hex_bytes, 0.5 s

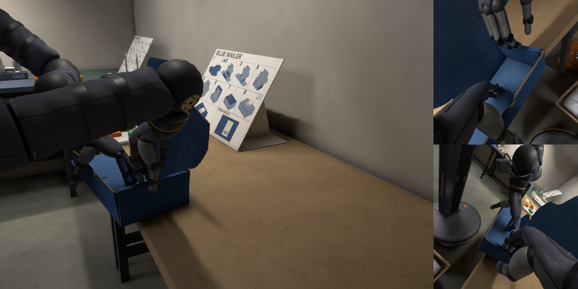R -126 280 567, 0 100 3, -56 -2 83, 28, tips 15 25 124, 21 69 124, 4 67 123, -13 69 122, -27 71 109. L -251 343 673, -16 99 -4, -96 -16 -23, 96, tips 15 12 123, 21 -105 124, 5 -109 125, -13 -107 122, -28 -104 102. Base. Camera 1170, 0 34 94, 100 -1 0

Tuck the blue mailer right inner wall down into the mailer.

7FD83372D800800800B218008008008077FC80D7FD81C8138008008008008008008008008008008008000168008008008008008007F582880C800800800800800800800800800
